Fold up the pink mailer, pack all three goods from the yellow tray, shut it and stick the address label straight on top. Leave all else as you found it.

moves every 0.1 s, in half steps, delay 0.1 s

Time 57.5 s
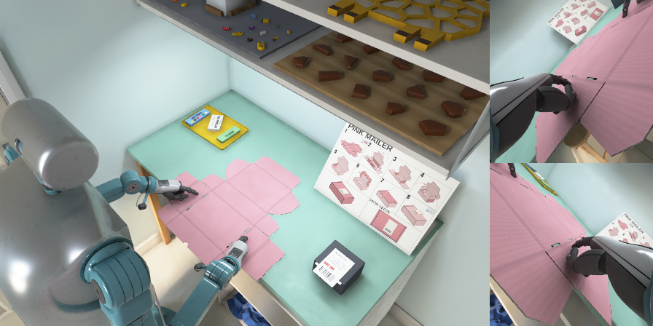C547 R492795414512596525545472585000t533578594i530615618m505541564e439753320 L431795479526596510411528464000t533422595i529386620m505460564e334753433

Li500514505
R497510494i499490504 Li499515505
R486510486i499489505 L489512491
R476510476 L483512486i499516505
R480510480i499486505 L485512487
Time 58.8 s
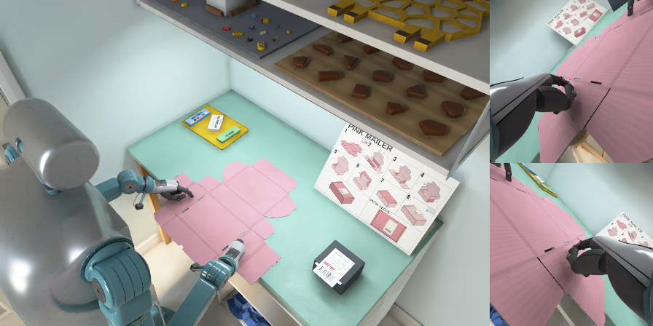C547 R490789412508597525547474585000t533578594i528600625m505541564e439753318 L429792477525596510411527464000t533422595i529401624m505460564e332753431

R552442516521516558500i501511496 L502488451499542501500i500489498
R554446517522518560500i501513496e556500540 L502498445500544500500i501486497
R554454517522518560500e548498546 L501502443500544500500i501490497
R554462520522518560500i500503499 L499502445497544500500
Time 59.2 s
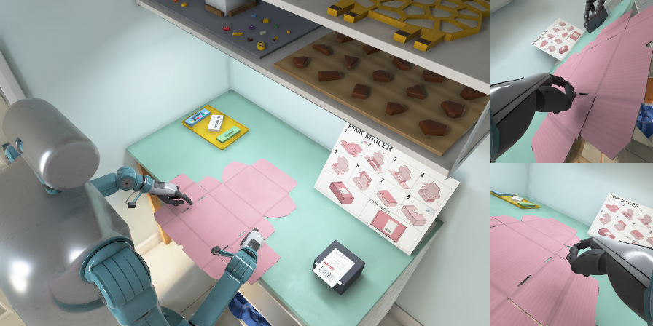C547 R499776416475589539565485575000t533578594i529607623m505541564e451753324 L430789467526597503404526490000t533422595i528395623m505460564e327750441

R555474527521518558500 L499504456497536500500
R556486532522518557500 L502508467500528500500
R558496536522520557500 L503514480500518500500
R556506540521520558500 L503518489
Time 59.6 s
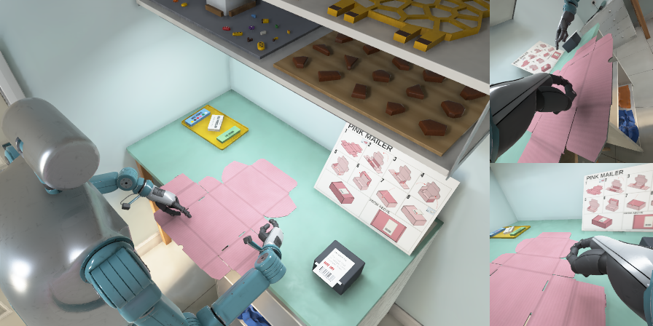C547 R509769422447563557576505565000t533578594i529609622m505541564e461751335 L430790457525597496405526516000t533422595i529390621m505460564e325746450

R555512544521520558500e542480557 L503520494
R555516544519520557500e548474549 L503522494
R551516540518518550500 L503522497
R541518533514516540500 L503522497
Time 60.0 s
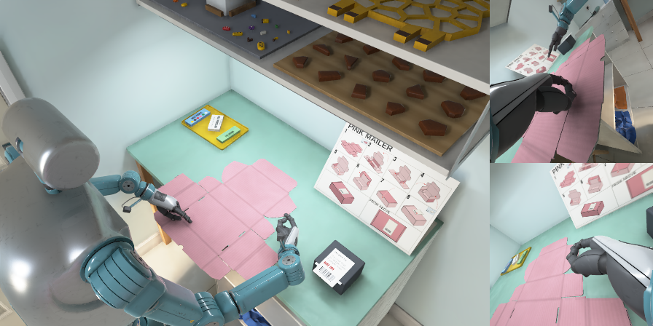C547 R521770432436526572577530557000t533578594i529609622m505541564e471747347 L430794455525597495405526519000t533422595i529390621m505460564e326747450

R521532530507510524500 L501518499
R505546528
R495546530
R487538532
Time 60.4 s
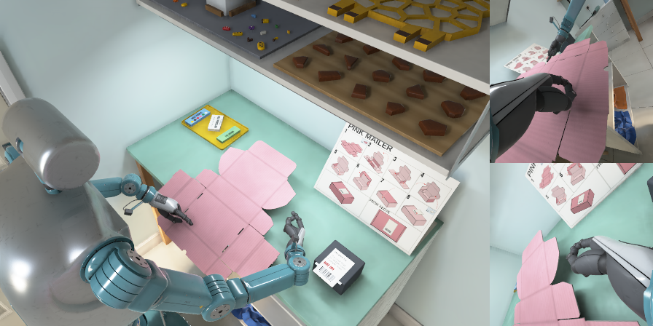C547 R526775439438508578573541554000t533578594i529609622m505541564e477741357 L431797455526597495405526519000t533422595i529390621m505460564e327747450

R478524532
R473512532
R471506531 L499502499
R474502528 L499498499i500501501
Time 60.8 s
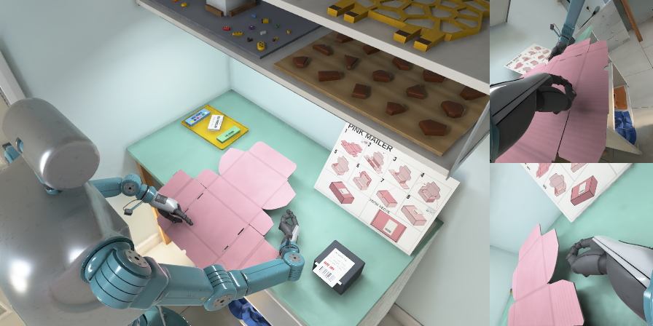C547 R522781446438509578574541554000t533578594i529609622m505541564e477740362 L431796455526596495405526519000t533422595i529390621m505460564e327747450

R483500517 L500484500
L506468500
L528468497500494500500
L554478495500486497500
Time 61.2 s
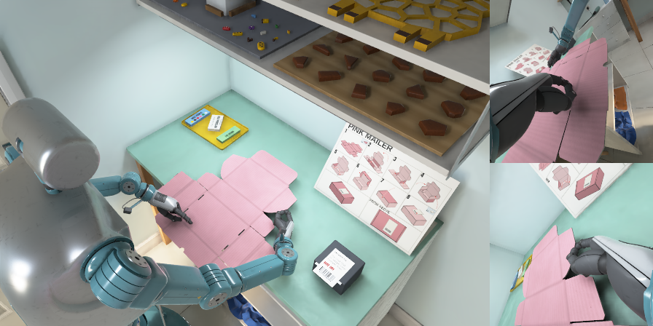C547 R518781450438509578574541554000t533578594i529610622m505541564e474741363 L431793455525597495405526519000t533422595i529391622m505460564e326747450

L576490492499480496500i500499499e570534451
L586498491499478496500e581532446
L567514494500484497500e563520458
L537528498501492499500
